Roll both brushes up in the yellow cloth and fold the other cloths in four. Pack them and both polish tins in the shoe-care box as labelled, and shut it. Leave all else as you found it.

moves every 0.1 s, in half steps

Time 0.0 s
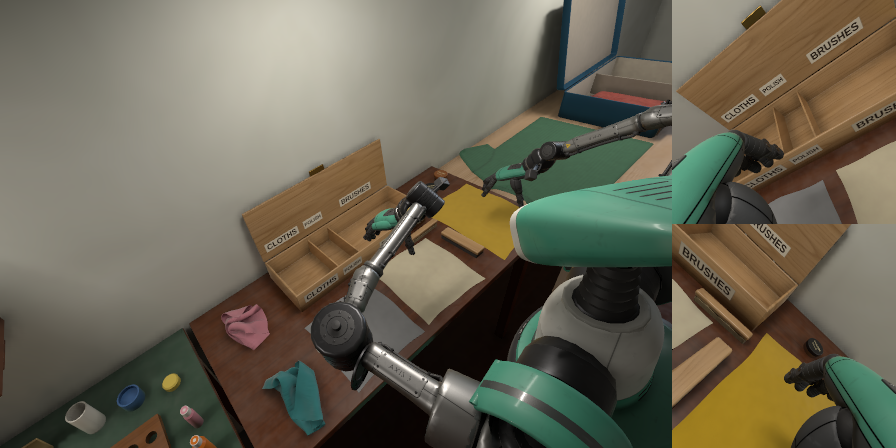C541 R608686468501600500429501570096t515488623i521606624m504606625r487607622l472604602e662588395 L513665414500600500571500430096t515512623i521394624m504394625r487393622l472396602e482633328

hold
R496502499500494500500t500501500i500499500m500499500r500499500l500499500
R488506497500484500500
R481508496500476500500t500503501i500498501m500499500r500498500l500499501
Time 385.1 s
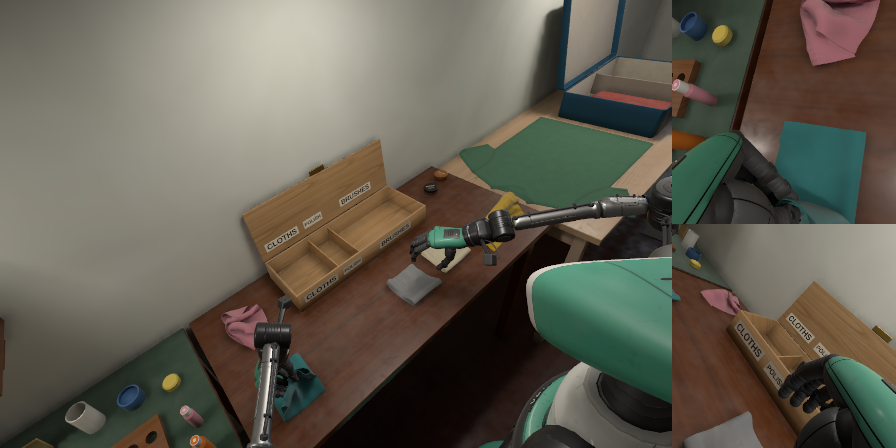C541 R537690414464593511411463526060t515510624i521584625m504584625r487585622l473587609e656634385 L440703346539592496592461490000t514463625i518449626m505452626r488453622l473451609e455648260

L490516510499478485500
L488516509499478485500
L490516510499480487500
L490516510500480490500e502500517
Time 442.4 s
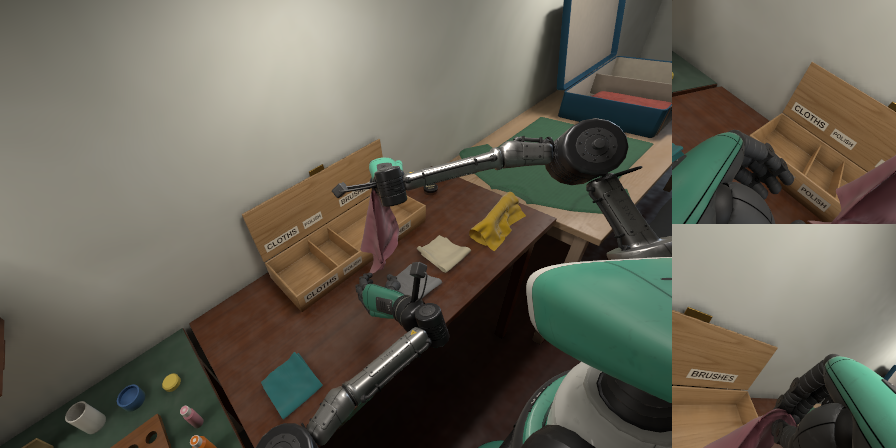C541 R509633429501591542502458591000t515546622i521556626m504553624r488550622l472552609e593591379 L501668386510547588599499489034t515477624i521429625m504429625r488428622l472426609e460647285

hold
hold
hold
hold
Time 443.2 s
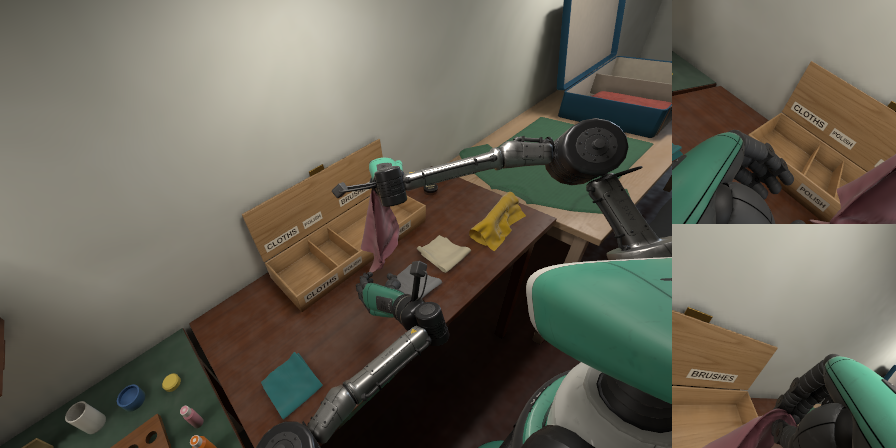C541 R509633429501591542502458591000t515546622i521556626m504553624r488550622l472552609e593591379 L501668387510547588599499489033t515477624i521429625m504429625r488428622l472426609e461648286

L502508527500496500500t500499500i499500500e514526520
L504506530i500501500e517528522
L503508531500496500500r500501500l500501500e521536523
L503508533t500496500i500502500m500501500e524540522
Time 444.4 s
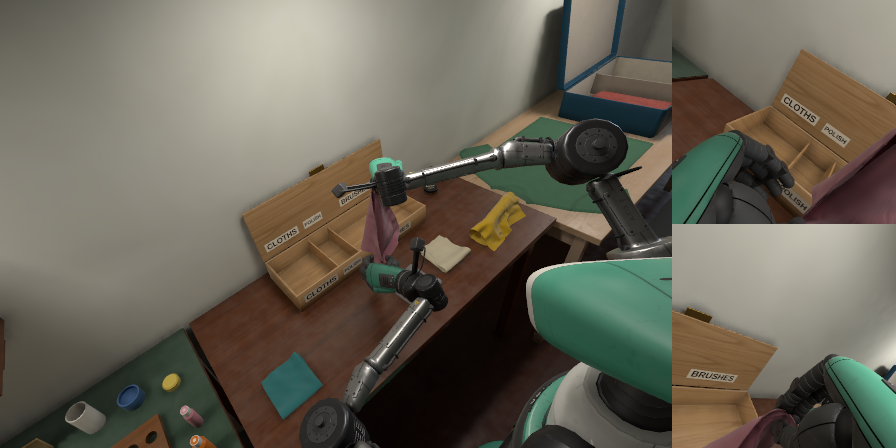C541 R509633429501591542502458591000t515546622i521556626m504553624r488550622l472552609e593591379 L503674408504547588600500495028t515475624i521432625m504432625r488431622l472429609e474663300

L504508528r500501500
L503506523t500495499i500502499m500502499l500501500
L502504519500498500500t499500500i501500500m500501500
L502502511t500500501i500501500
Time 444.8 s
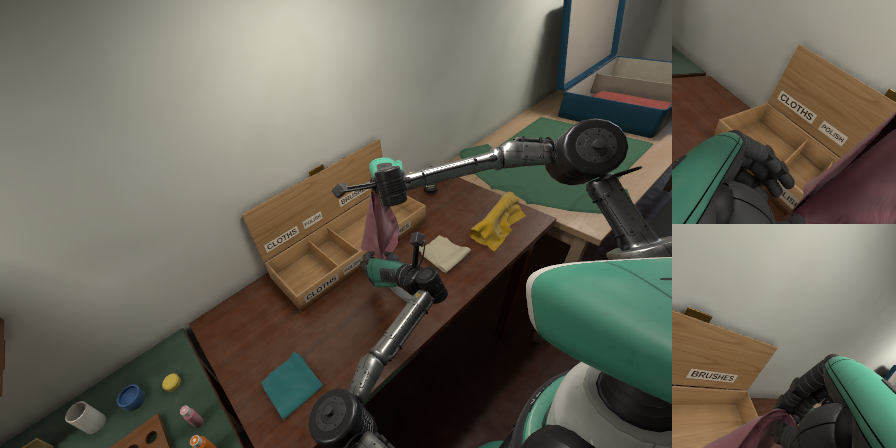C541 R509633429501591542502458591000t515546622i521556626m504553624r488550622l472552609e593591379 L503675413503547588600500497025t515472624i521433625m504433625r488432622l473430609e478664304

L501500504t500502501i500500501
hold
hold
L498500502
L495502503
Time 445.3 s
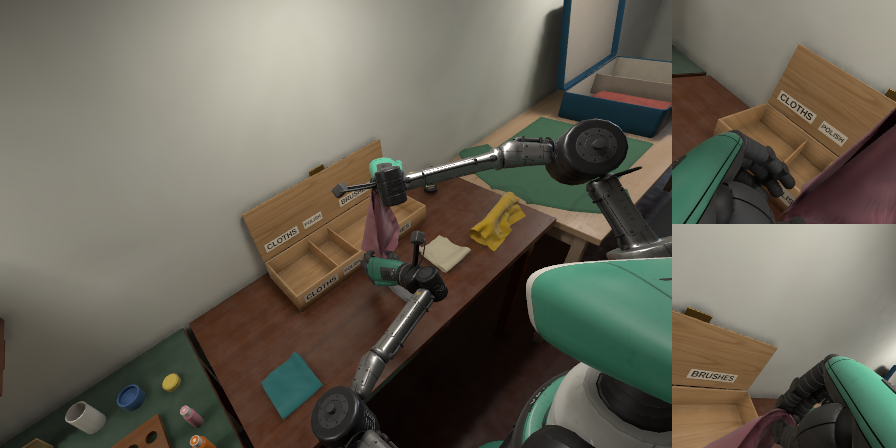C541 R509633429501591542502458591000t515546622i521556626m504553624r488550622l472552609e593591379 L503676414502547588600500498026t515474625i521433626m504433625r488432622l473430609e478664304

L490504506
L488506508
L488504508
L488504508
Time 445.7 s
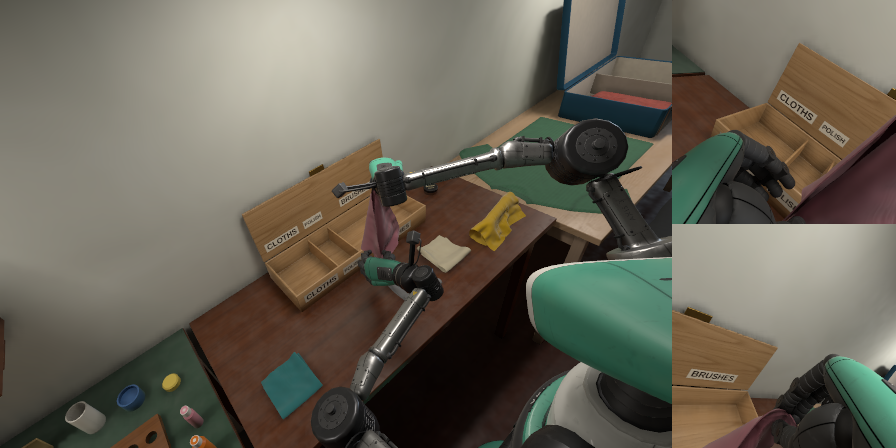C541 R509633429501591542502458591000t515546622i521556626m504553624r488550622l472552609e593591379 L501677415502547588600500498026t515474625i521433626m504433625r488432622l473430609e478664304

L487504505e495494497
L487504503
L489500504
L487500503t500499500
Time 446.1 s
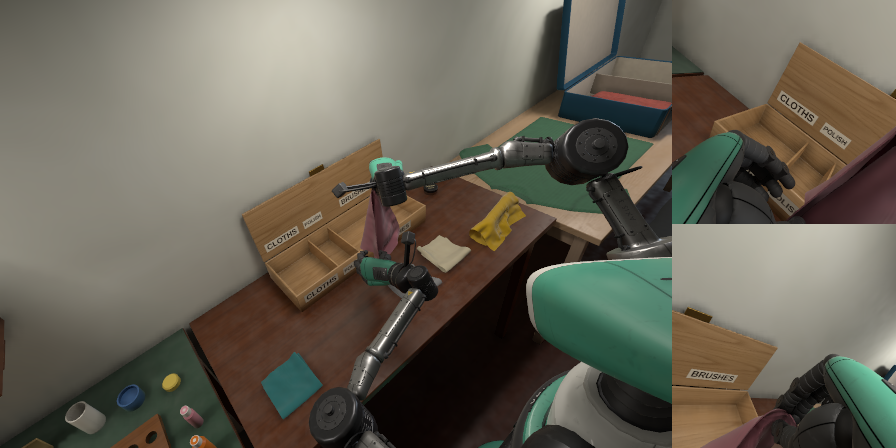C541 R509633429501591542502458591000t515546622i521556626m504553624r488550622l472552609e593591379 L499678417502547588600500498026t515474625i521433626m504433625r488432622l473430609e478663304

L487500503
L487502501t500498500i500501500r500502500l500502500
L491502502i500502500m500502500
L492500500
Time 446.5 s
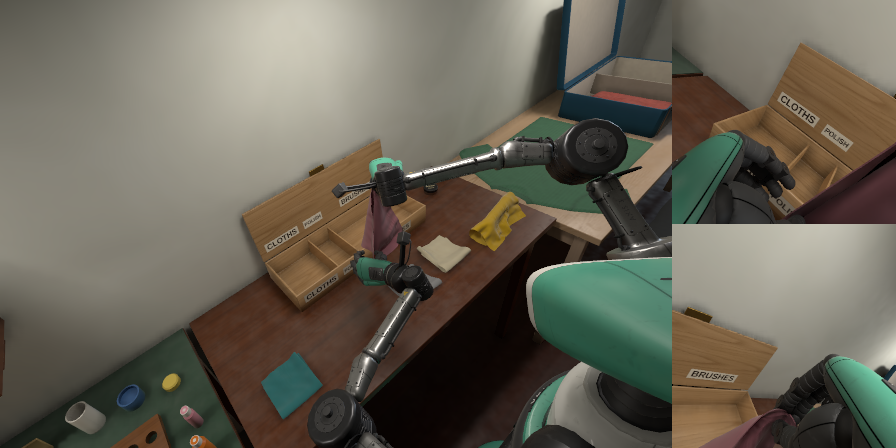C541 R509633429501591542502458591000t515546622i521556626m504553624r488550622l472552609e593591379 L496678417502547588600500498024t515472625i521434626m504433625r488434622l472432609e477663303

hold
hold
hold
Lt500497499i500502499r500505500l500505500
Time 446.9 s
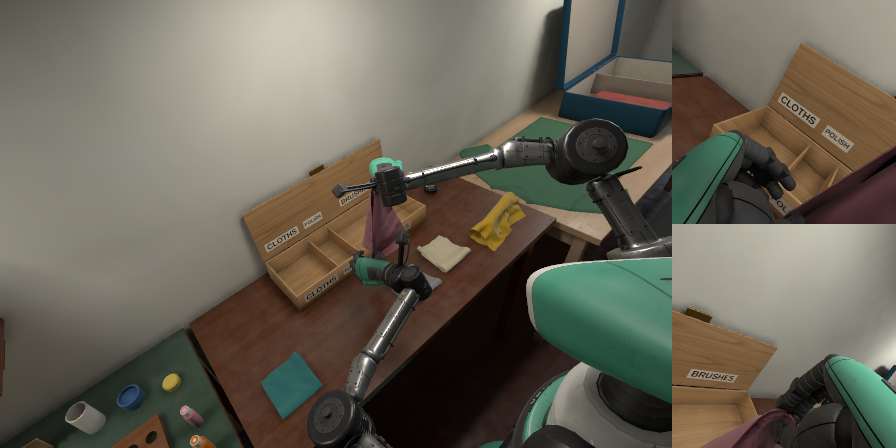C541 R509633429501591542502458591000t515546622i521556626m504553624r488550622l472552609e593591379 L495678417502547588600500498022t515472625i521435626m504435625r488434622l472432609e477663303

L502500500t500492498i500505499m500502499r500507500l500507500
Lt500495500i500504500m500505500r500504500l500504500
L504500499t500496499i500502500m500501500r500503500l500503500
L504498499t500502501m500501501r500502500l500502500
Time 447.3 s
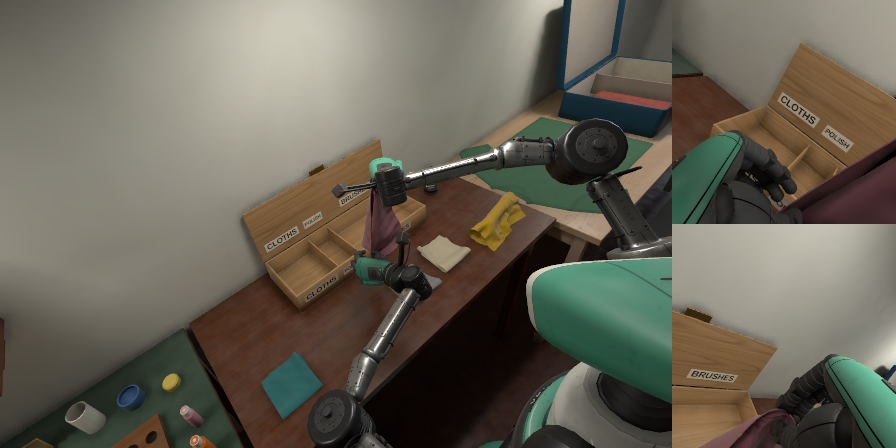C541 R509633429501591542502458591000t515546622i521556626m504553624r488550622l472552609e593591379 L496678417502547588600500498013t515466624i521439625m504438625r488440622l472438609e477663303

L506498499t500498500i500503500m500504500
Lt500497499i500502499m500502499r500503500l500503500
L504500499t500499500i500501500m500502500l500503500
L504500499t500497500i500504500m500505500r500505500l500506500
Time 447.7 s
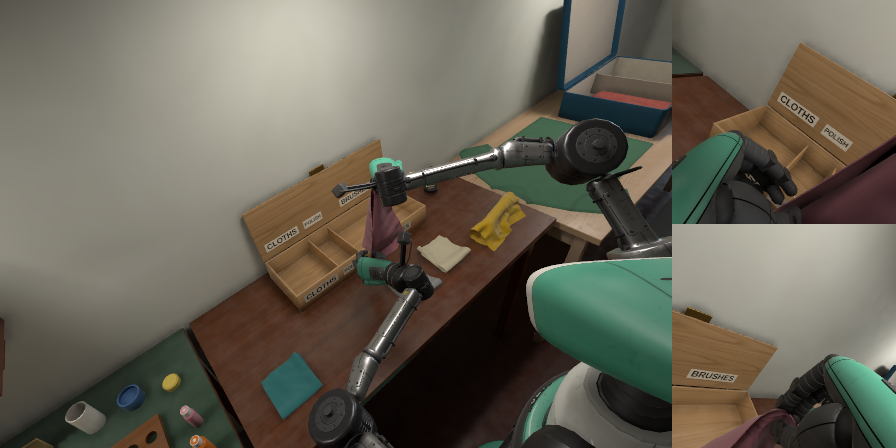C541 R509633429501591542502458591000t515546622i521556626m504553624r488550622l472552609e593591379 L497678417502547588600500498009t515464624i521441625m504440625r488442622l472441609e477664303

Li500502501m500504501r500505500l500506500
Lt500497501i500504501m500505500r500505500l500506500
Lt500496500i500505500m500505500r500505500l501506500
Lt500496500i500506500m500506500r500505500
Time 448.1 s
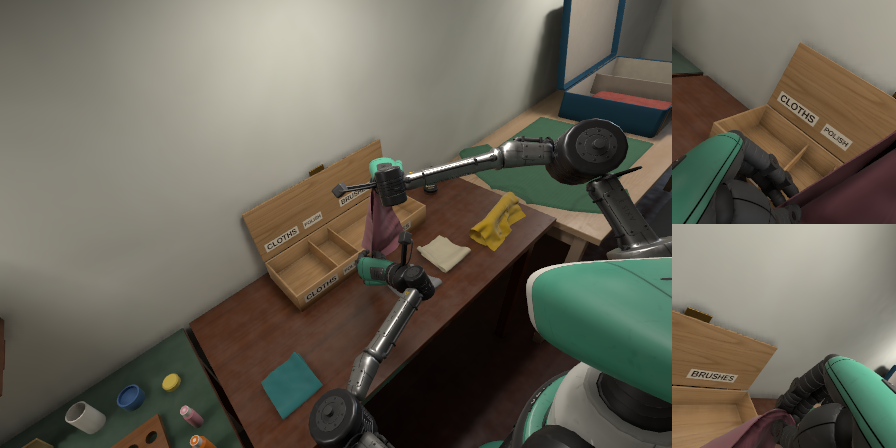C541 R509633429501591542502458591000t515546622i521556626m504553624r488550622l472552609e593591379 L497678417502547588600500498002t515462625i521445626m504446626r488449622l472448610e477664303

Lt500495500i500507499m500506500r500504500
Lt500495500i500507498m500506499
Lt500494500
Lt500493499i499504499m500501499
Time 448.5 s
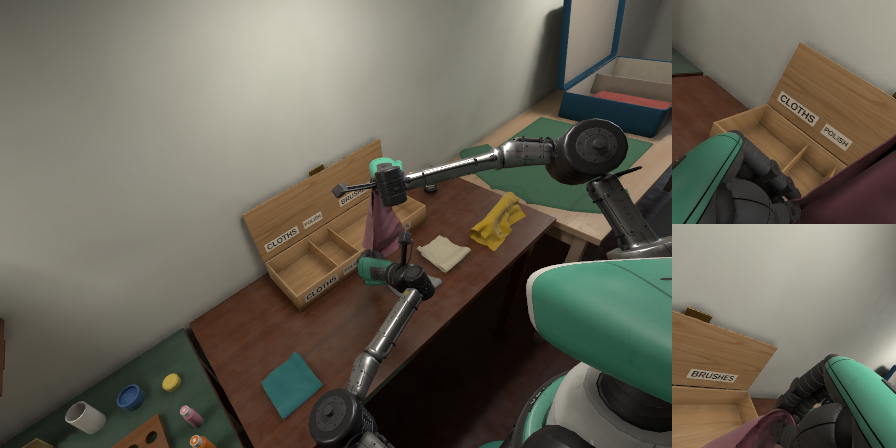C541 R509633429501591542502458591000t515546622i521556626m504553624r488550622l472552609e593591379 L497678417502547588600500498000t515461626i522449626m504451626r488453622l473451610e477664303

Lt501488495i499507497m501503498
Lt502480491i498512495m501506497
Lt503475489i498515494m501508497
hold
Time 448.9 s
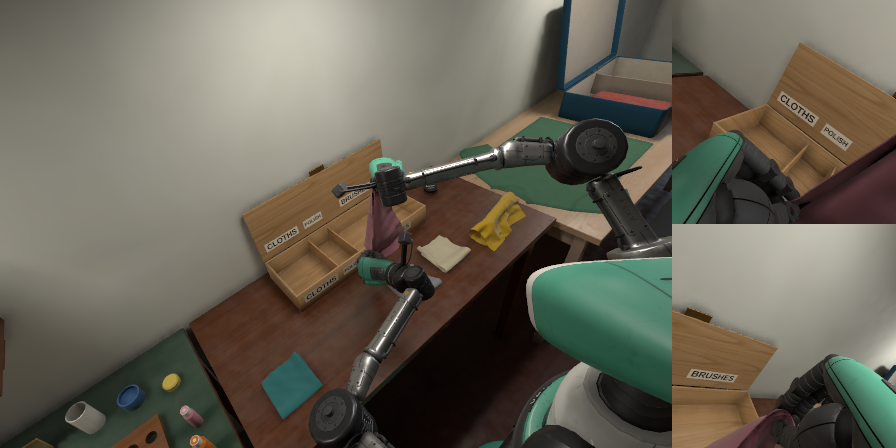C541 R509633429501591542502458591000t515546622i521556626m504553624r488550622l472552609e593591379 L497678417502547588600500498000t514460625i520449626m504452625r488453622l473451610e477664303

hold
hold
hold
hold
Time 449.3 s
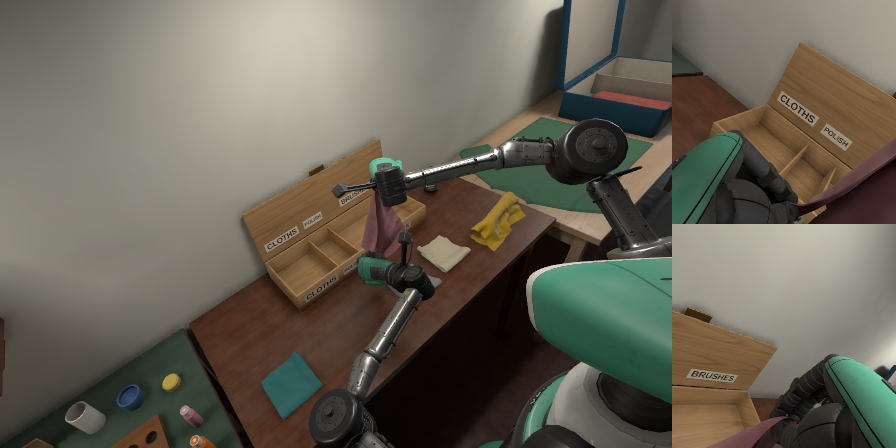C541 R509633429501591542502458591000t515546622i521556626m504553624r488550622l472552609e593591379 L497678417502547588600500498000t512460625i518450625m504453626r488453622l473451610e477664303

hold
hold
hold
hold
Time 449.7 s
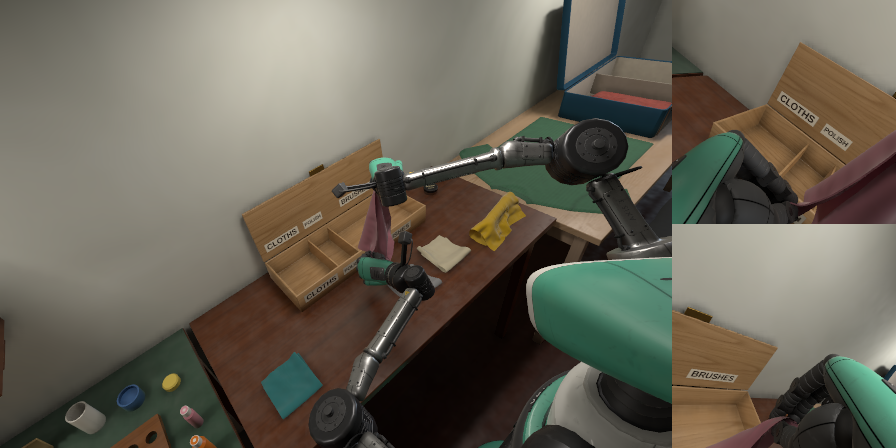C541 R509633429501591542502458591000t515546622i521556626m504553624r488550622l472552609e593591379 L497678417502547588600500498000t512460625i518450625m504453626r488453622l473451610e477664303

hold
hold
hold
hold
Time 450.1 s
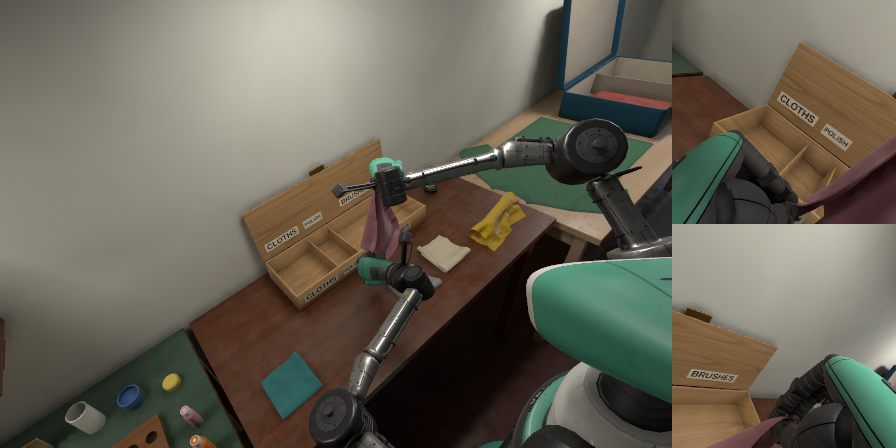C541 R509633429501591542502458591000t515546622i521556626m504553624r488550622l472552609e593591379 L497678417502547588600500498000t512460625i518450625m504453626r488453622l473451610e477664303

hold
hold
hold
hold
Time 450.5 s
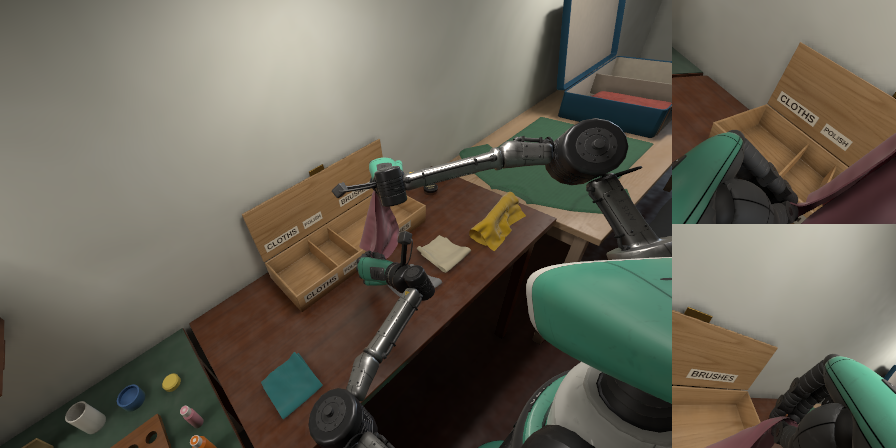C541 R509633429501591542502458591000t515546622i521556626m504553624r488550622l472552609e593591379 L497678417502547588600500498000t512460625i518450625m504453626r488453622l473451610e477664303

hold
hold
hold
hold
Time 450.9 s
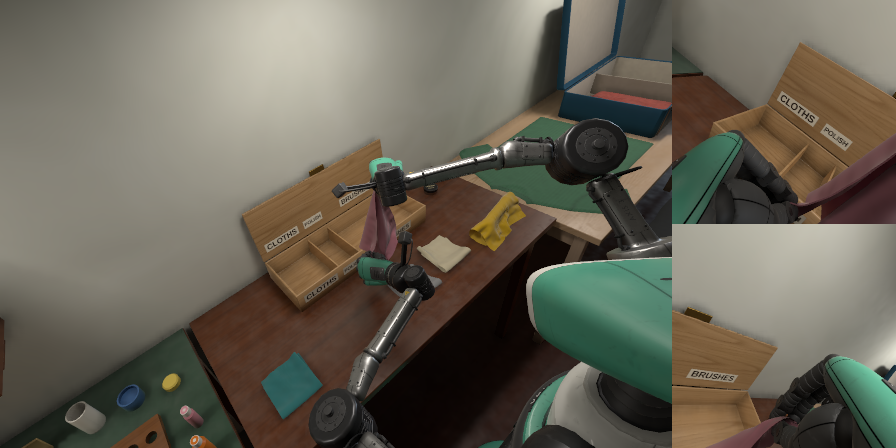C541 R509633429501591542502458591000t515546622i521556626m504553624r488550622l472552609e593591379 L497678417502547588600500498000t512460625i518450625m504453626r488453622l473451610e477664303

hold
hold
hold
hold
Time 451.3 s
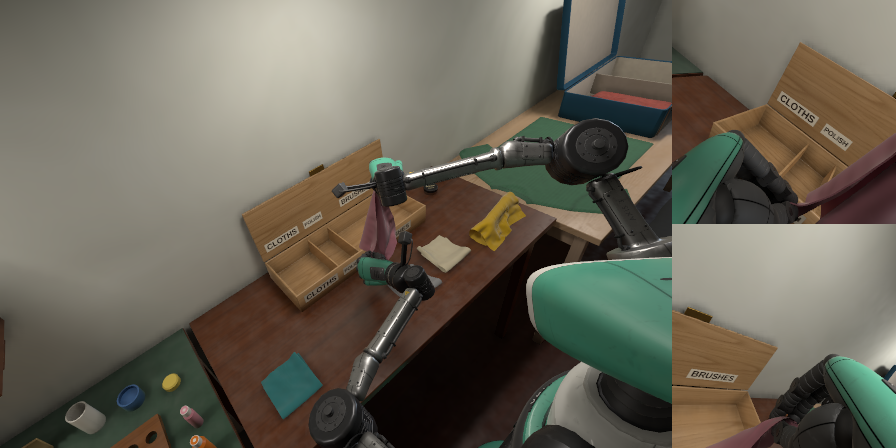C541 R509633429501591542502458591000t515546622i521556626m504553624r488550622l472552609e593591379 L497678417502547588600500498000t512460625i518450625m504453626r488453622l473451610e477664303

hold
hold
hold
hold
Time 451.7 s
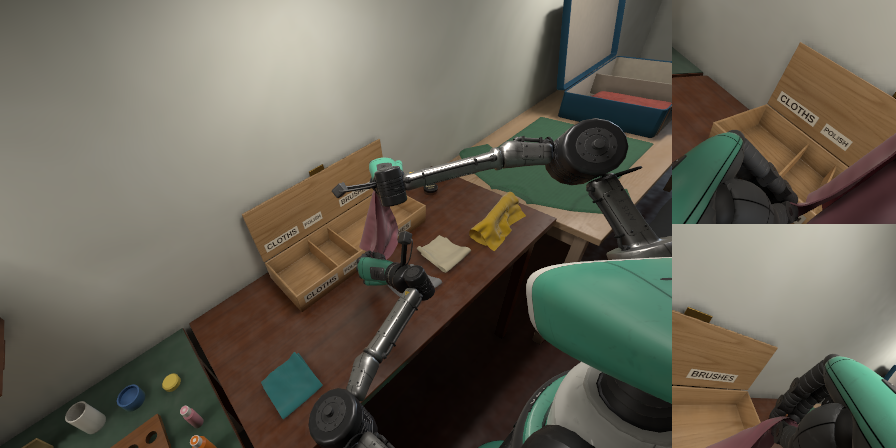C541 R509633429501591542502458591000t515546622i521556626m504553624r488550622l472552609e593591379 L497678417502547588600500498000t512460625i518450625m504453626r488453622l473451610e477664303

hold
hold
hold
hold
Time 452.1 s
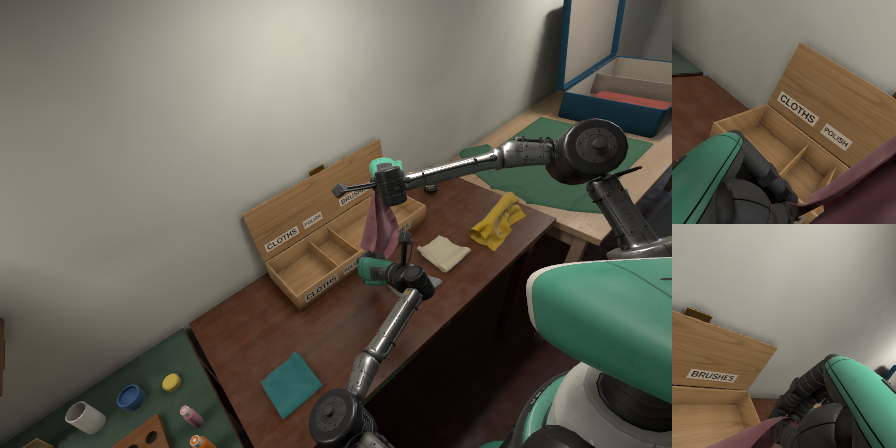C541 R509633429501591542502458591000t515546622i521556626m504553624r488550622l472552609e593591379 L497678417502547588600500498000t512460625i518450625m504453626r488453622l473451610e477664303

hold
hold
hold
hold
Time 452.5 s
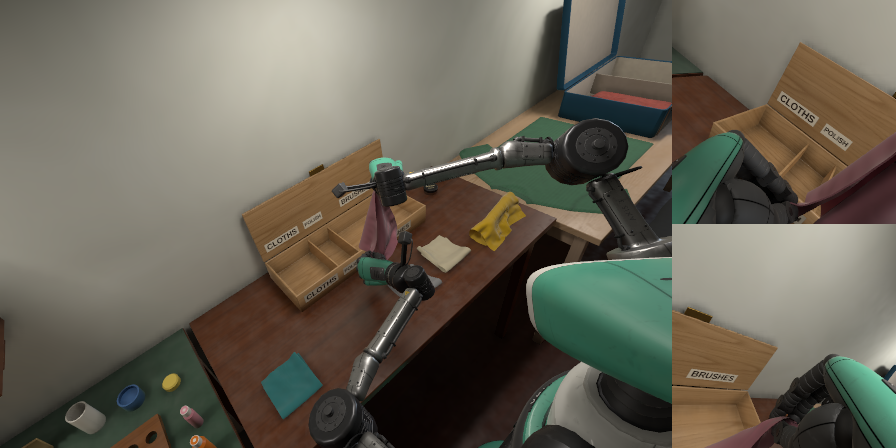C541 R509633429501591542502458591000t515546622i521556626m504553624r488550622l472552609e593591379 L497678417502547588600500498000t512460625i518450625m504453626r488453622l473451610e477664303

hold
hold
hold
R502500500500492500500 L495496497498508502500
